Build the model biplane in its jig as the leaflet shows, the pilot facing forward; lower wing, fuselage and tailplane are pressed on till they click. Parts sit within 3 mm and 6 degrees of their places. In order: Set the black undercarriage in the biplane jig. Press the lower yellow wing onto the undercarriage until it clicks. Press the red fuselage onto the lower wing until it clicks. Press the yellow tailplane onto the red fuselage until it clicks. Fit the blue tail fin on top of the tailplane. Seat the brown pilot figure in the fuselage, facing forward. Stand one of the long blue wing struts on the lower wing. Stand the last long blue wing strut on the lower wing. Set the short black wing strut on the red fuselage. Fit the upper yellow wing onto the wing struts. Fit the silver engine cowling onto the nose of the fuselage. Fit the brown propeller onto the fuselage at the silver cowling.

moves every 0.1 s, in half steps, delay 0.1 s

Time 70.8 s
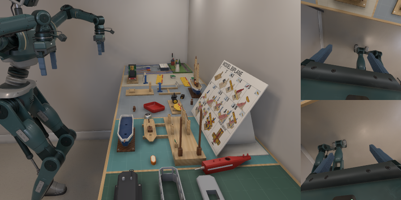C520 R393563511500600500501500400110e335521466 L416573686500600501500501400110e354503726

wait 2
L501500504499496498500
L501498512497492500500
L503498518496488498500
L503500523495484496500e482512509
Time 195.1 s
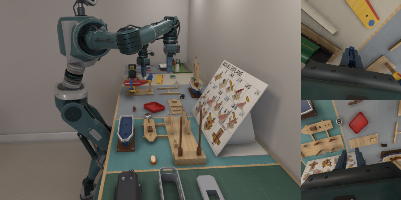C520 R525571543499600500494500600026e482528481 L488610674500600500547500411013e428556719

L449460433500534500500
L447476427500538500500e520492493
L447492427500538503500e525502486
L453510435500532503500e522514483
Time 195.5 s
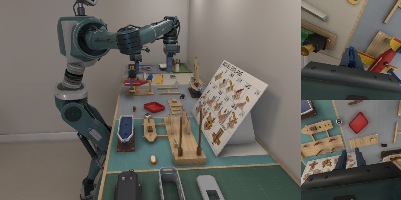C520 R525571543499600500494500600026e482528481 L476602657501600500519500402013e432554718

L464522449498524501500
L480524470500514500500
L490522487500506500500
hold
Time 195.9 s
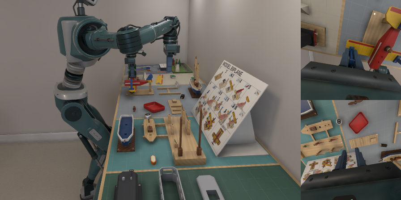C520 R525571543499600500494500600026e482528481 L470606650500600500507500400013e434557715

hold
L500500500
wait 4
L499506496500502500500
L500510490
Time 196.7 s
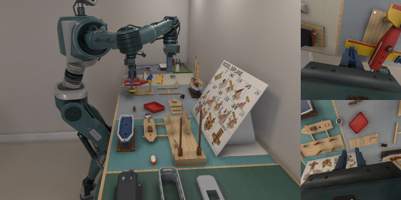C520 R525571543499600500494500600026e482528481 L470608650500600500506500400013e434558715

L499512488
L498510491
L499506496
hold
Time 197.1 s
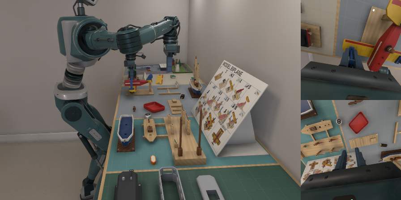C520 R525571543499600500494500600026e482528481 L470610648500600500506500400013e435559714

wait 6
L500500500500500503500
hold
L500504500
L500508500
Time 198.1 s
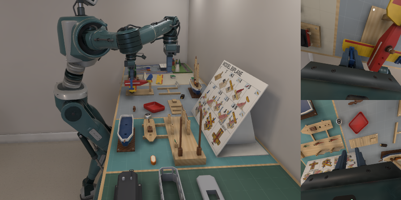C520 R525571543499600500494500600026e482528481 L470610648499600500506500400013e436559713

L500508500
L500506500
L500508500
L500508500
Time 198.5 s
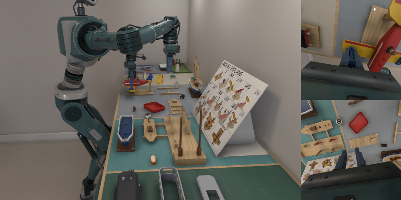C520 R525571543499600500494500600026e482528481 L470612648499600500506500400013e435560713

L500506500
L500504500
hold
hold
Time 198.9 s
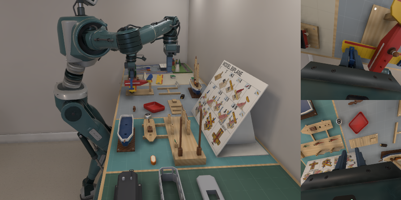C520 R525571543499600500494500600026e482528481 L470613648499600500506500400013e435561713

hold
L500500500500500500513
hold
hold
hold
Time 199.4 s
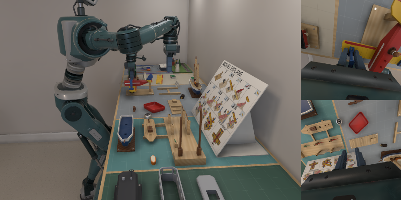C520 R525571543499600500494500600026e482528481 L470613648499600500506500400026e435561713

hold
hold
hold
hold
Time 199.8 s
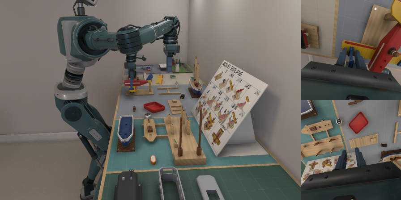C520 R525571543499600500494500600026e482528481 L470613648499600500506500400026e435561713

R500498500500500500520 L500498500
R500486500500504500500 L500488500
R500470500499512498500 L500472500
R503462500499532498500 L500446500
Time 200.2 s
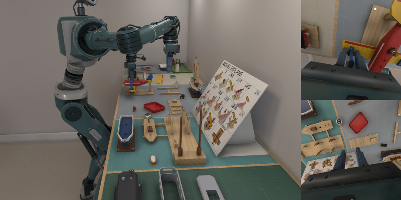C520 R525569543499600500497500600042e482527481 L470611648499600500506500400026e435560713

R504460502496552498500 L500424500
R507466502496562498500 L498420501
R510474503498564497500 L499428508e513448508
R510482503498566497500 L497438530e489436526
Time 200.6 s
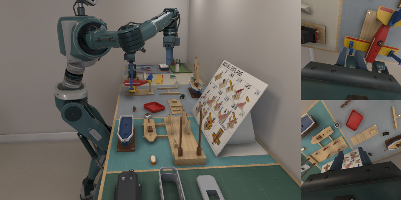C520 R526561544501600499535501594046e484526483 L470596648499600500505500400026e438551715

R511488504496568495500 L496444554e464446532
R514492505496568495500 L494452575e439462539
R515494506496566495500 L494460588
R516496505498566494500 L493466593
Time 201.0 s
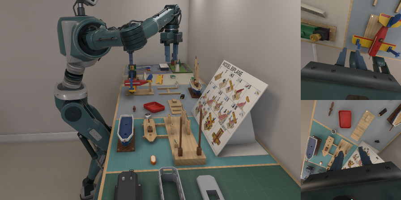C520 R528559544503600497572500570046e486525485 L469585658499600500506500400026e431543721

R519498505498566494500 L493468596
R520502507499566496500e511490512 L491470597
R522504509499568496500 L492474599
R524504509500568493500 L492476599502500499500
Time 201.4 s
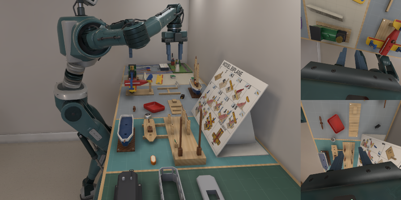C520 R532558546504600495598497520046e489523488 L467577682499600500505500400026e409537728

R524506509500566493500 L492478594
R524508509500566493500 L494480585
R527510509500566493500 L495484572
R531514511501566492500 L496490551
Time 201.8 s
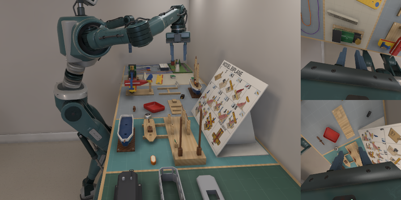C520 R538560548506600493595492470046e493523491 L465572702500600500505500400026e398535729

R533514510501568492500e515492519 L497494530
R534516512501568492500 L500498513e496494501
R535518513501566492500 Le497496500
R537522512501566492500
